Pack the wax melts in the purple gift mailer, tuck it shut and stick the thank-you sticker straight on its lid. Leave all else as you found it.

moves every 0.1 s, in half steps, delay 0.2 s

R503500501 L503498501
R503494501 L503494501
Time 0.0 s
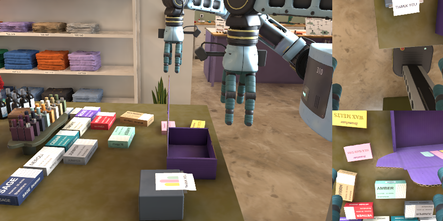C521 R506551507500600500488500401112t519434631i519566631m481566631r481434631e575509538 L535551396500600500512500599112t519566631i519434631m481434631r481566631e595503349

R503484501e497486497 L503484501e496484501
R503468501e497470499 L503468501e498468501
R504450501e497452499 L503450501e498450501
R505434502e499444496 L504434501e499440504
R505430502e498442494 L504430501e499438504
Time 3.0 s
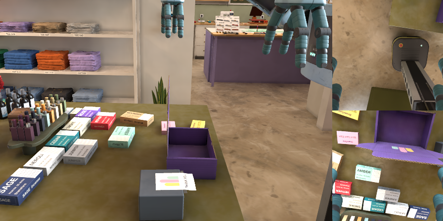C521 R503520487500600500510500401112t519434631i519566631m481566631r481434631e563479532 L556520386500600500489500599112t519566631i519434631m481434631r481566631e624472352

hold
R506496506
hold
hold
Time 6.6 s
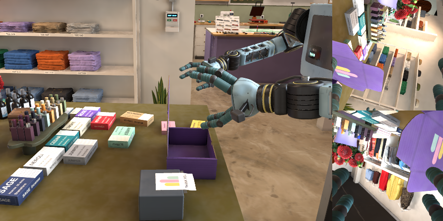C521 R525570532417525449556526421088t519448631i519552631m481552631r481448631e641537584 L521552415418519554474404494112t519566631i519434631m481434631r481566631e623526337

R517560511563512487500 L486528532467476441500
R515564507566508477500 L487524530469478434500
R517570507570506463500 L486520528471480428500
R518574504570502451500 L486516526473482421500
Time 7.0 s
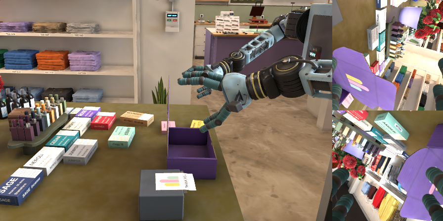C521 R527578536415538465551548428088t519448631i519552631m481552631r481448631e633520589 L517556419419544538453412501112t519566631i519434631m481434631r481566631e610523340

R520576502568496439500 L488512525478484417500
R518576498561490431500 L489508523483486415500
R518572496552486423500 L490506520489488413500
R516570492539482417500 L491504518495492413500
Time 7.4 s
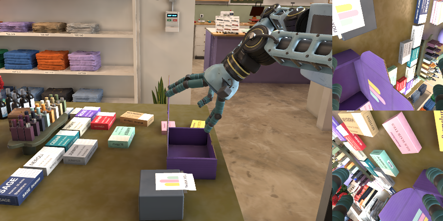C521 R529589538424563486560560447088t519448631i519552631m481552631r481448631e618514590 L514560422439577522423437506112t519566631i519434631m481434631r481566631e592517348

R513566489530478414500 L492502513502494413500
R510564486518476411500 L495502510504496427500
R507564485507474411500 L498500507505498452500
R507552483499478424500
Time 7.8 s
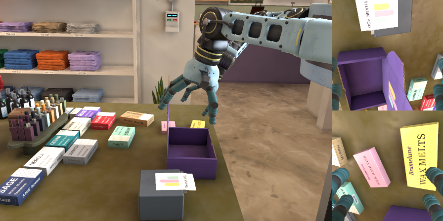C521 R531601539456590501584541465088t519448631i519552631m481552631r481448631e605521589 L512562425479597515402479503112t519566631i519434631m481434631r481566631e578514362

L504498501501500491500
R507512489498492475500
hold
hold
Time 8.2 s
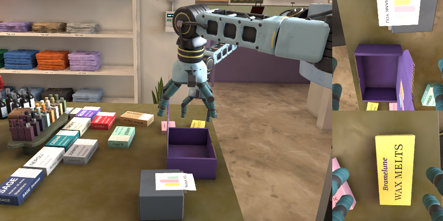C521 R533611537498600500597502478088t519448631i519552631m481552631r481448631e590529582 L512562426500598517400500502112t519566631i519434631m481434631r481566631e573514369

hold
hold
hold
L503500497
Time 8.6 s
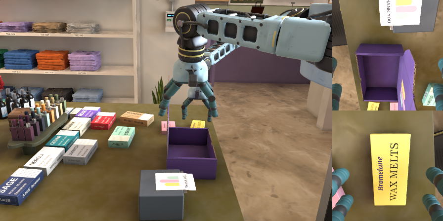C521 R533611537500600500598500479088t519448631i519552631m481552631r481448631e589530582 L513562426500599517400500502112t519566631i519434631m481434631r481566631e573514369

R503496497 L505498496
hold
hold
hold
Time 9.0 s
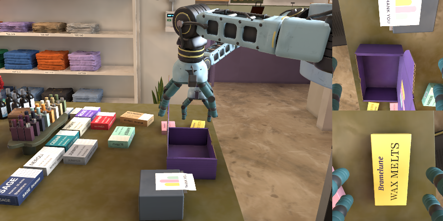C521 R533611536500600500598500479088t519448631i519552631m481552631r481448631e589529582 L513562426500599517400500502112t519566631i519434631m481434631r481566631e573514369

hold
R507528502t500505500i500496500m500496500r500504500
R510554503e491512492
R511568502t500505500i500496500m500496500r500504500e488518489
R509560501t500504500i500496500m500496500r500504500e488516489
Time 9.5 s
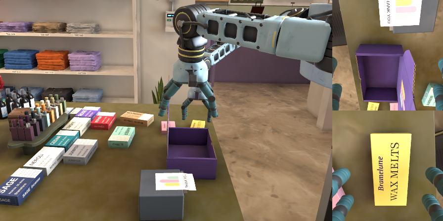C521 R533612537500600500598500479084t519451631i519550631m481550631r481450631e589530582 L513562426500599517400500502112t519566631i519434631m481434631r481566631e573514369

R504540501i500496500m500496500r500504500
Rt500506500i500492500m500492500r500508500
Rt500501500i500498500m500498500r500502500
hold
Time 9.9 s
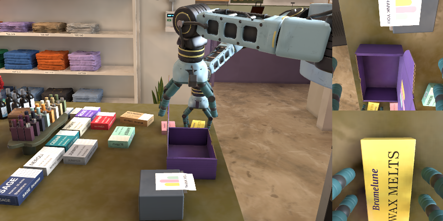C521 R534621537500600500598500479074t519456631i519546631m481546631r481454631e588532581 L513562426500599517400500502112t519566631i519434631m481434631r481566631e573514369

Ri500501500m500501500r500499500
hold
Rt500506500i500495500m500495500r500505500
Rt500512500i500489500m500489500r500511500
Rt500512500i500489500m500489500r500512500
Rt500505500i500490500m500490500r500511500
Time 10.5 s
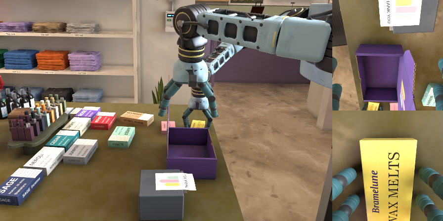C521 R534622537500600500598500479069t519458631i519543631m481543631r481457631e588532580 L513562426500599517400500502112t519566631i519434631m481434631r481566631e573514369

Ri500500499m500499500r500505500
Rt500504499i500495499m500495499r500505499
Rt500511498i500485497m500485497r500514497
Rt500516496i500475494m500475494r500523494
R504494499t500517496i500473493m500473493r500525493
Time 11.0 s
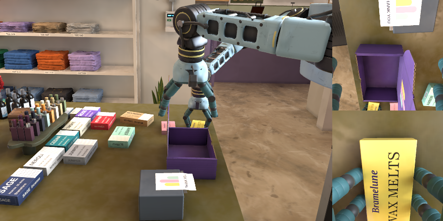C521 R534622537500600500598500479052t519467631i519535631m481535631r481467631e588532580 L513562426500599517400500502112t519566631i519434631m481434631r481566631e573514369

R503470497
R502440493
R501410478500496500500
R501396460500494500500
R498396437500492500500
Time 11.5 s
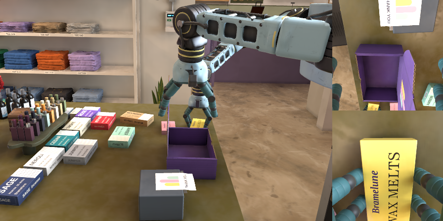C521 R534617537500600500598500479049t519469630i519533631m481533631r481468631e589530582 L513562426500599517400500502112t519566631i519434631m481434631r481566631e573514369

R495406417500492500500
R488428398500490500500 L503500497
R486452384499490498500
R480474374499490498500e416520434
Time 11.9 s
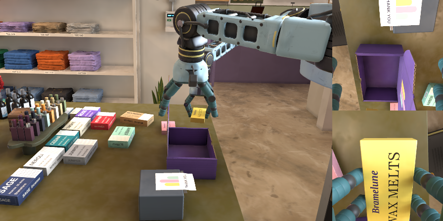C521 R534603529499600500598501482048t519469630i519533631m481533631r481468631e587528581 L513562426500599517400500502112t519566631i519434631m481434631r481566631e573514369

R478488368500490500500
R477496364500490500500
R477500364500490500500
R479502364498492501500
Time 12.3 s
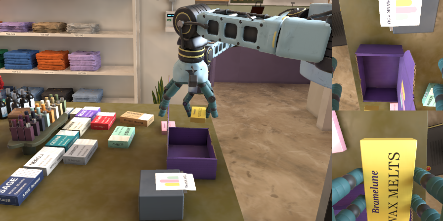C521 R531598511500600500599500487048t519469630i519533631m481533631r481468631e576531572 L513562426500599517400500502112t519566631i519434631m481434631r481566631e573514369

R478502362499492503500
R478502362499490503500
R479500370499490503500
R486500403
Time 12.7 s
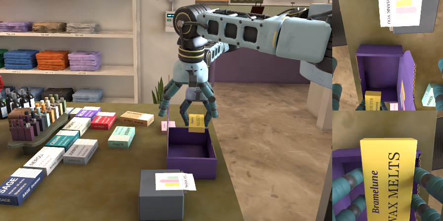C521 R526598488501600500600499492048t519469630i519533631m481533631r481468631e561536552 L513562425500599517400500502112t519566631i519434631m481434631r481566631e573514369

R493498443
hold
R501498496
hold
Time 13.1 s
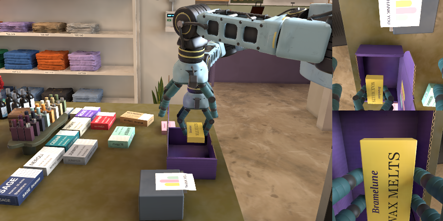C521 R524598473500600500600500496048t519469630i519533631m481533631r481468631e557537542 L513562425500598517400500502112t519566631i519434631m481434631r481566631e573514369

hold
hold
hold
R492524501
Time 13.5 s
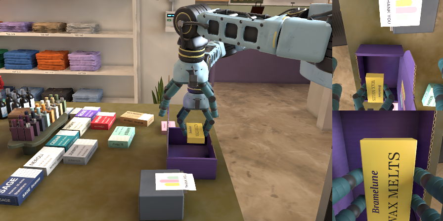C521 R524598473500600500600500496048t519469630i519533631m481533631r481468631e557537542 L513562425500599517400500502112t519566631i519434631m481434631r481566631e573514369

R481550500
R481574500
R485584501e502526476
R496586501
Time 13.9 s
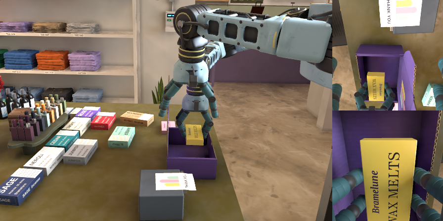C521 R522603473500600500600500496048t519469630i519533631m481533631r481468631e557539540 L513562425500599517400500502112t519566631i519434631m481434631r481566631e573514369

R501582502
R503568501
R503550501
R503530501
